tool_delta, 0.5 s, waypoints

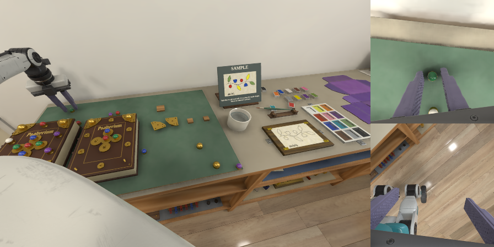R 385 184 -7, 0 100 0, 80 0 -60, 128. L -570 446 539, -8 98 16, 90 0 44, 33. Base. Head 27 46. Camera 479, 0 72 69, 100 0 0

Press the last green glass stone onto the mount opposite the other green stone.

R500500500 L498500508500500499467 B500500500
